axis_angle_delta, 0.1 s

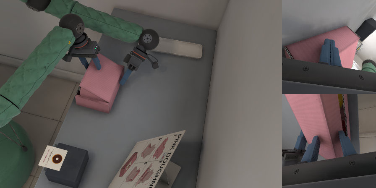R 594 324 918, 32 4 -95, -94 -10 -32, 43. L 715 351 845, -22 -76 -62, 21 -65 73, 0. Base. Camera 989 -353 1889, -14 54 -83, 93 36 8

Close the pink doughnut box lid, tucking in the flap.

right position: -0.5 -0.1 -1.5; rotation: 0.00 -1.00 -0.01 2.2; gripper: 5.4
left position: -0.1 0.0 0.0; rotation: 0.06 0.69 -0.72 0.1; gripper: 0.5
base: 0.0 0.0 0.0
